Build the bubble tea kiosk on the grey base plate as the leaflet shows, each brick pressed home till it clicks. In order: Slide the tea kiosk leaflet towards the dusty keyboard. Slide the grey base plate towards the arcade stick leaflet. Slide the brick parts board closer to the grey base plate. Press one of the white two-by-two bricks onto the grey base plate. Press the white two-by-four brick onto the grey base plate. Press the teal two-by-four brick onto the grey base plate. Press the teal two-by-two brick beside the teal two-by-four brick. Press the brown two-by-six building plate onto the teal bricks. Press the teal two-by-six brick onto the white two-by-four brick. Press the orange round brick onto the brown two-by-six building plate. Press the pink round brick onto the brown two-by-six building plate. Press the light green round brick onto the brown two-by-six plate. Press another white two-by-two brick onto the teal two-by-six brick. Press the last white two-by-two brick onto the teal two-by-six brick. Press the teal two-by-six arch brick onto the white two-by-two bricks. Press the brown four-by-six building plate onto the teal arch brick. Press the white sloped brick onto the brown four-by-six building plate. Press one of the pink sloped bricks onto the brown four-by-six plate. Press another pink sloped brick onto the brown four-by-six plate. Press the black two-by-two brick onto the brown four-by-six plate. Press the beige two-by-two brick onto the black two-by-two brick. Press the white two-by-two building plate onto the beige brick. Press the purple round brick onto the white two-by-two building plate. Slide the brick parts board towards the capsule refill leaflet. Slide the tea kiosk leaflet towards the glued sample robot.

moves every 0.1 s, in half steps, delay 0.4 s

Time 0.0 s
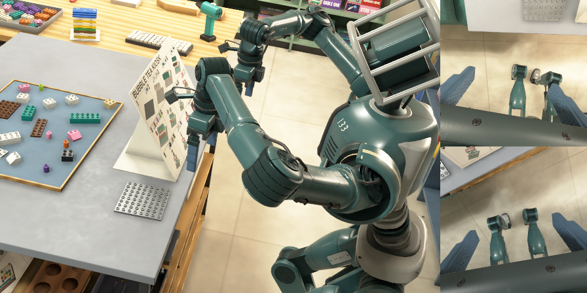C534 R541692576501600500536500593110e590647631 L515687501500600500537500593110e542643431

hold
L503500492502494496500
L510502479505486489495
L516504462508474481500
L521504449509464473497
L522502443511462469500
L524502441511460469496
L523504439511458469500
L524502441511460469497
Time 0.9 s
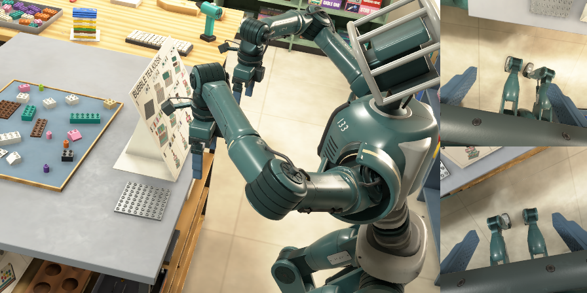C534 R541692576501600500536500593110e590647631 L517687494510599505522493597103e544646427

L524502443511460469500
L522502443511460469497
L520500443511458469500
L520500443511458469497
L518500444511460469500
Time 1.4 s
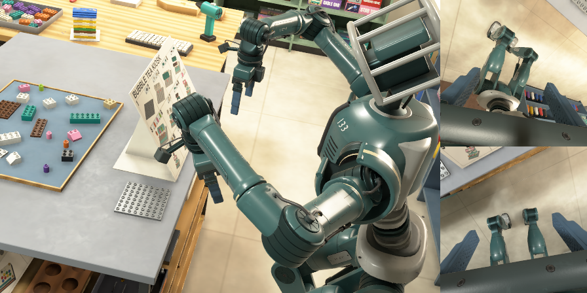C534 R541692576501600500536500593110e590647631 L524688478534591525479482596096e553659413

L518500444513460468497
L516502446511462471500
L515502450509466473500e544534483
L513500452509466473497e547518485
L515500450509464471500e555508484
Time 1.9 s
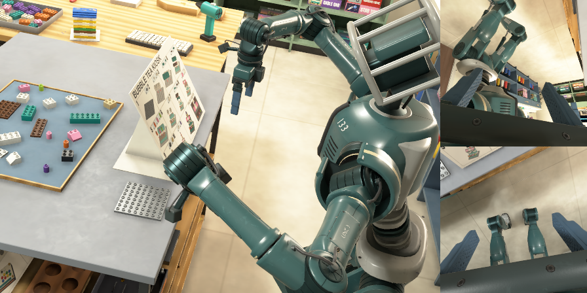C534 R541692576501600500536500593110e590647631 L529688462544575550438485577087e565675403

L514498444511460471497e561508485
L514498442511460471500
L514500442511460469497
L512502442511460469500
L512500440513458468496
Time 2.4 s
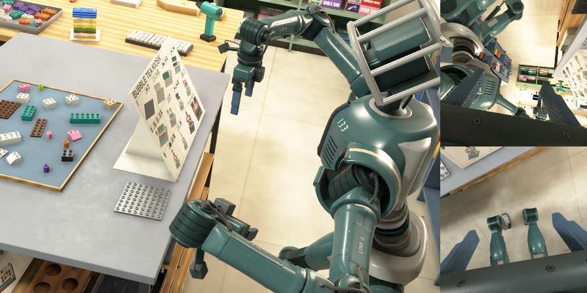C534 R541692576501600500536500593110e590647631 L533688448540557572412500548081e579683398

L512500440513458468500
L512502440511460469500
L510502443511462471500
L508500447509464473496
L506502459506472479500
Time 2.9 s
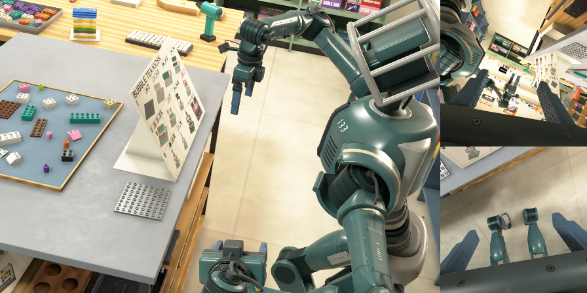C534 R541692576501600500536500593110e590647631 L536688431521538590404525511074e594687396

L503502473505484487500
L501500488503492494500
hold
hold
hold
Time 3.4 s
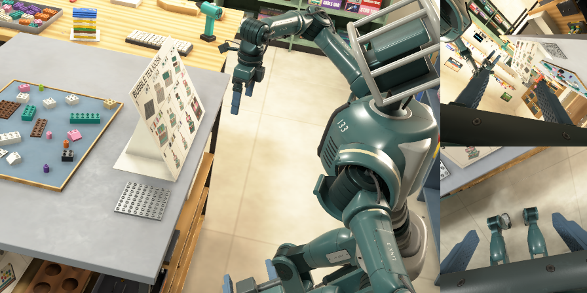C534 R541692576501600500536500593110e590647631 L538688417498527596414548485070e605687397

B504497498
B510492493
B516487489
B522483485
B528479482
B532475478
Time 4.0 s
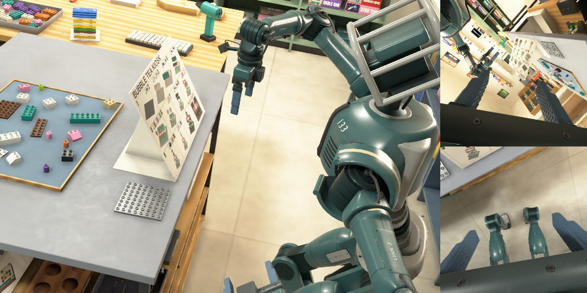C534 R541692576501600500536500593110e590647632 L538688417497526596415550484070e606687397

L500500502 B537470475
B540467473
B542466471
B544465470
B546463469
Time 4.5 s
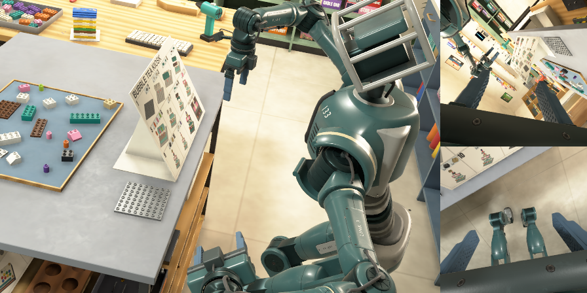C534 R536692596501600500542500591110e588647648 L523688437503526596414550489070e590687413

B546462468
B546462468
B544464469
B542466471
B539468474
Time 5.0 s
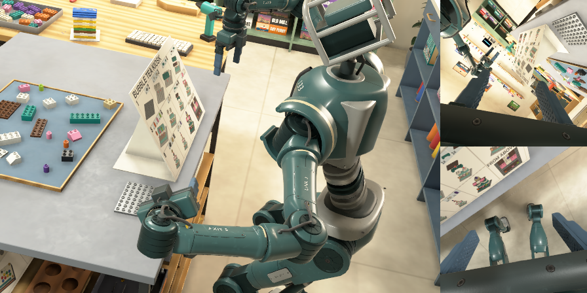C534 R531692634501600500552500585110e589647680 L500688477514526595413550499070e563687446

B536471476
B531476479
B526480482
B520484486
B514489491
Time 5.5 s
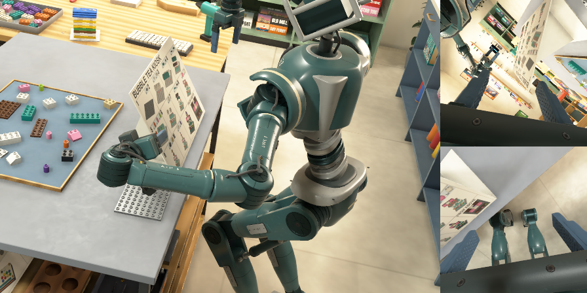C534 R530692672501600500561500579110e593647711 L481688520525527593414550509070e540687482

B508494495
hold
hold
hold
hold
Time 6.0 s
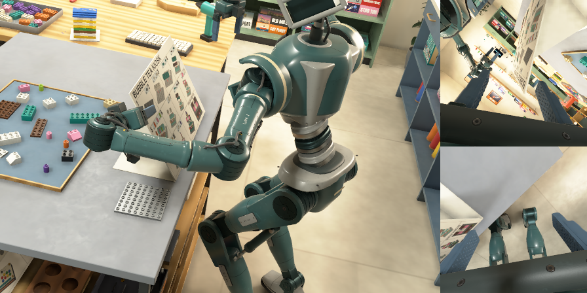C534 R531692693501600499566500575110e596647728 L473688545531527591414550514070e530687502

hold
E505500
E526500
E559500
E591500
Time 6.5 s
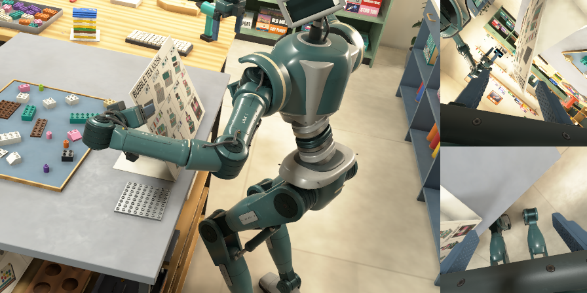C534 R531692694501600500566500575110e596647728 L473688545531527591414550514070e529687503

E610499
E613499
E596499
E563500
hold
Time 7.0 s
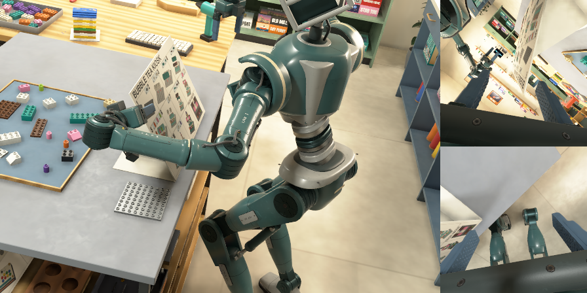C534 R531692694501600500566500575110e596647728 L473688546531527591414550514070e529687503

hold
hold
hold
hold
hold
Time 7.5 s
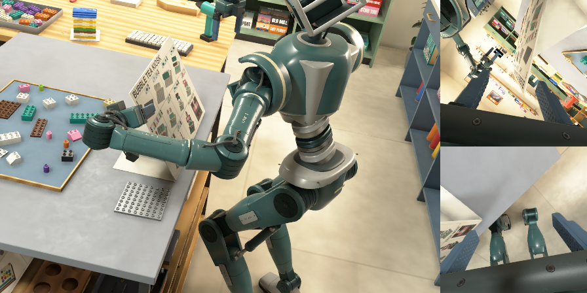C534 R531692694501600500566500575110e596647728 L473688546531527591414550514070e529687503

L487500514500500500492
L474502527500500500483
L470504536500502500500
L473504539500502500492
L485506542
L498510545500500500497
L507512544
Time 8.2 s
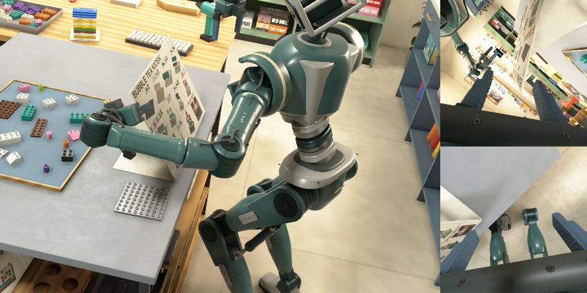C534 R531692694501600500566500575110e596647728 L470688548531527591414550514055e527686504

L511512541500500500497
L514512540
L512512537
L510508529
L506506518e506508499
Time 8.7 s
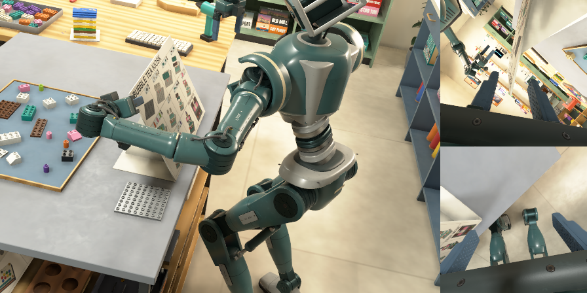C534 R531692694501600500566500575110e596647728 L467690560532527591415550516044e524686505

L502504509
hold
hold
L500500500500500500460
hold
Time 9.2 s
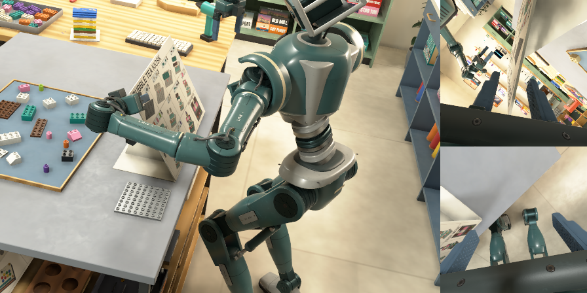C534 R531692694501600500566500575110e596647728 L470693569532527591415550516041e526687504

hold
hold
hold
hold
L500500500
